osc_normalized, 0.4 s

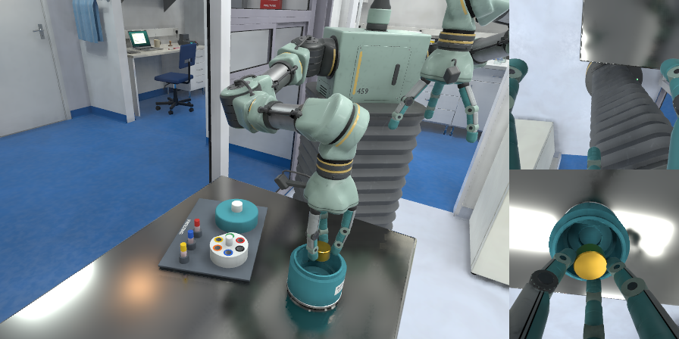R 587 -288 116, 1 5 -100, -55 84 4, 32, tips 0 -32 157, 15 16 156, -17 9 156. L 450 -43 308, 0 0 -100, 0 -100 0, 142, tips 0 82 147, 71 -41 147, -71 -41 147. Base. Camera 1069 -500 517, -88 13 -45, 12 99 5

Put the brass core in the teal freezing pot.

[0.003, -0.005, -0.066, 0.001, 0.004, 0.000, 0.76, 0.000, 0.000, 0.000, 0.000, 0.000, 0.000, 0.000, 0.000, 0.000, 0.001, 0.002, 0.000, 0.000, 0.000, 0.000, -1.00, 0.000, 0.000, 0.000, 0.000, 0.000, 0.000, 0.000, 0.000, 0.000, 0.000, 0.000, 0.000]
